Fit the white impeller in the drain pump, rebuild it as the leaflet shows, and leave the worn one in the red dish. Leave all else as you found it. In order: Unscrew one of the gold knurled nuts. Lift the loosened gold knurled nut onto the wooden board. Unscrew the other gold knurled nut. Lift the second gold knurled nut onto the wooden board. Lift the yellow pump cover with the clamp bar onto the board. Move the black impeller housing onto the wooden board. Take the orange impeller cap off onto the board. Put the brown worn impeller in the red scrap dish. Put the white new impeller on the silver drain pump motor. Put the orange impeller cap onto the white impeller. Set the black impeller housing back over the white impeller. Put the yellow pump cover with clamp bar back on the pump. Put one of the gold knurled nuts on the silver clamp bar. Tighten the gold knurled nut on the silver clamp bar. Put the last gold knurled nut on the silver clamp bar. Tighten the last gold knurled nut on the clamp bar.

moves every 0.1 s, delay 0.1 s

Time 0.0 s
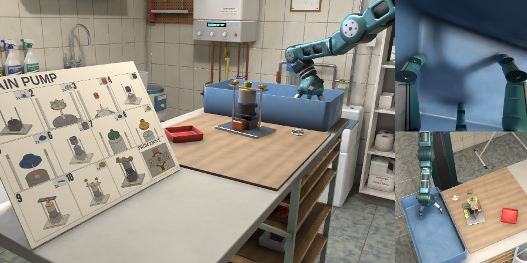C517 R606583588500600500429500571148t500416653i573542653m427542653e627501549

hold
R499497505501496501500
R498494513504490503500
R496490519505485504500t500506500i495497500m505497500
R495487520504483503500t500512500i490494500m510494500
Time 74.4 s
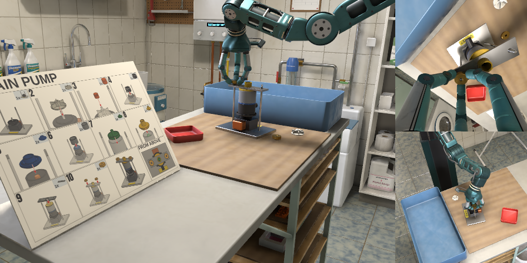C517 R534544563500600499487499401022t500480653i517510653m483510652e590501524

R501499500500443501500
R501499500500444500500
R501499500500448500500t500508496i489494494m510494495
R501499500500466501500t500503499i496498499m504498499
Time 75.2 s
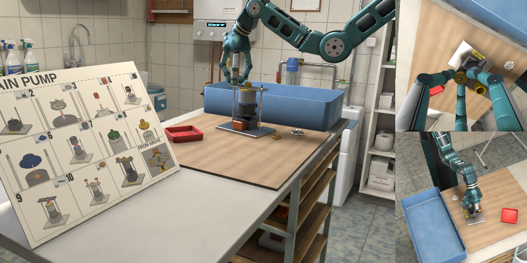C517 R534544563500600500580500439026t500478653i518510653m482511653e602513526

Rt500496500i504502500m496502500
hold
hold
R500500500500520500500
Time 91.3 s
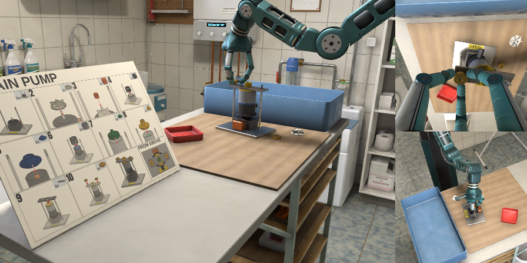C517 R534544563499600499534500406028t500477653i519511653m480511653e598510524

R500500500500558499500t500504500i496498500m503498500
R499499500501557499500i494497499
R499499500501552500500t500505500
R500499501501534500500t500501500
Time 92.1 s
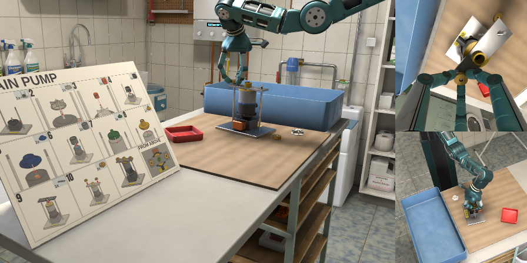C517 R534544563500600499450499413022t500481652i516509652m482510652e586493526

R500499500500443500500t500507497m510494495
R500499500501442501500t500509497i488493494m511494495
R500500500500442501500t500510496i486492493m513493494
R501500500500443501500t500510495i485492492m513492493
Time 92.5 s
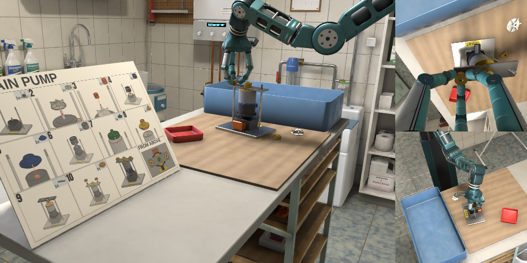C517 R534544563500600500529500404022t500481652i516509653m483510652e595507523

R501499500500448500500t500508496i489494494m510494495
R500499500501466500500t500502499i496498498m503498498
R500499500500488500500t500499500i501500500m499500500
R501499499499515501500t500498500i501501500
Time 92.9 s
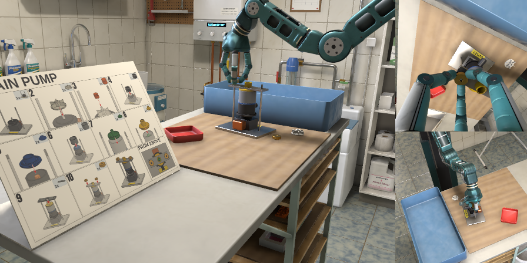C517 R534544563500600500578500438023t500480652i517510653m482510652e602513526

R501500499499537500500t500498500i501501500m499501500
R500501499500551500500t500498500i502501500m498501500
R500501500501557499500t500497500i503502500m496502500
R499500500501558499500t500497500m498501500
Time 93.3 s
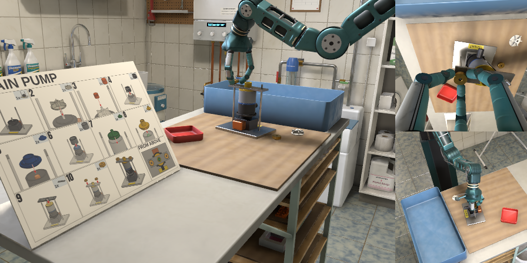C517 R534544563499600499534499406028t500477653i519511653m480511653e598510524

R499499500500558500500t500503500i497498500m503498500
R500499501500557500500t500505500i495497500
R500499501500552499500t500505500m505497500
R500499500501534499500t500501500m505497500
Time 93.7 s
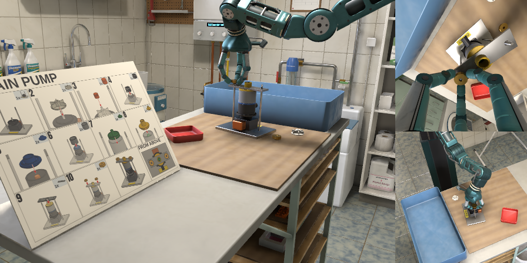C517 R534544563499600500454499411026t500479653i518510653m481511653e589498524

R500499500501513500500t500504498i494496497m506497497
R500500500500485500500t500508496i488493493m510494494
R500500500499462500500
R501500500500448500500t500507497i489494494
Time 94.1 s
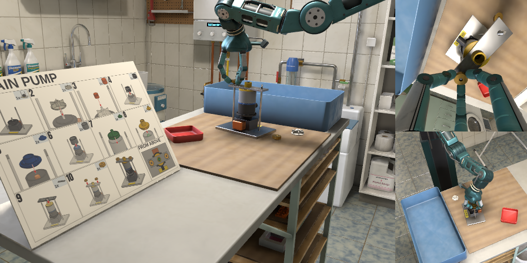C517 R534544563500600500450500413022t500480652i517510653m483510652e586493526

R501499500500443500500
R501499500500442500500t500508497i488493494m511494495
R500499500500442500500t500510496i487492493m512493494
R501499500500444501500i486492493m513493494
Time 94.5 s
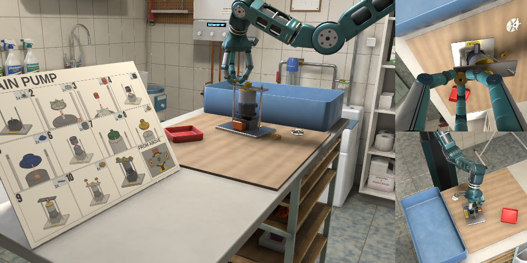C517 R534544563500600499528499404022t500480652i516509652m483510652e595507523

R501498500500448501500
R501498501500466501500
R500499501500484500500
R500500500t500508497i488493494m511494495
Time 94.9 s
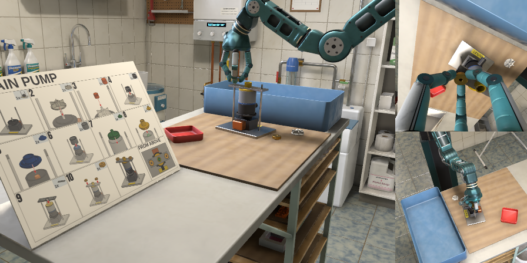C517 R534543563500600500578500438022t500480652i516509652m483510652e602513526

Rt500506497i490494495m509495495
hold
Rt500507497
R500497500m509495496
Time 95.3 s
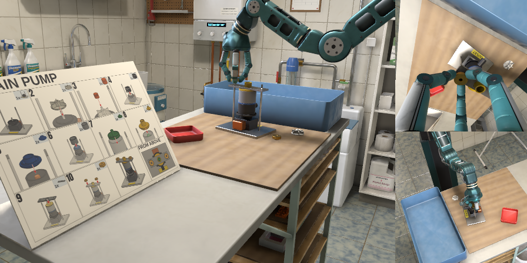C517 R534543563500600500579500439022t500480652i516509652m483510652e602513526

R500487500
R500477499
R501476494500501500500
R502483486500503500500
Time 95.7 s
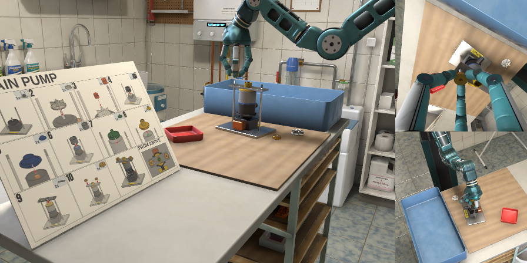C517 R534537563500600500579500439022t500480652i516509652m483510652e600511527

R503498472500507500500
R505513458500510500500
R506522450500512499500
R506526448500513499500
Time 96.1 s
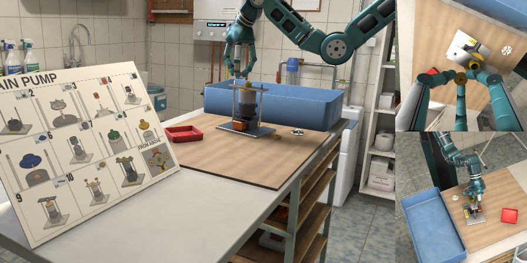C517 R535538550499600500572500431022t500480652i516509652m483510652e601514520

R505528449500513500500
R505529451500512500500t500508497i488493494m511494495
R506531451500512499500t500510496i487492493m513493494
R506532452499512499500i486492493
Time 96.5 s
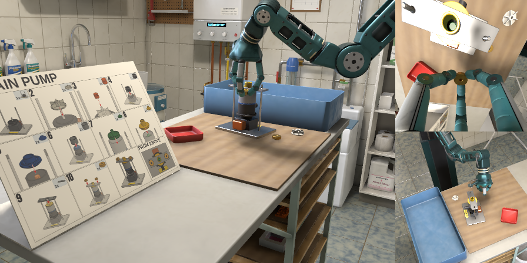C517 R538549528500600500558501419022t500480652i516509652m483510652e606521508

R505533453499512500500
R505535454500511500500t500508497i488493494m511494495
R505538457500511500500t500506497i490494495m509495496
R505539460500510500500
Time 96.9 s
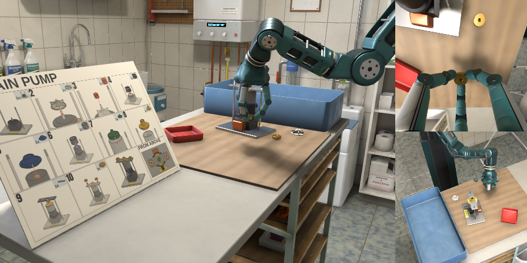C517 R540564509500600500544500410022t500480652i516509652m483510652e611524498

R504537471500507500500t500507497m510495496
R502533482499505500500t500509497i488493494m511494495
R501526492t500510496i487492493m513493494
R500517497t500508497i490494495m510494495
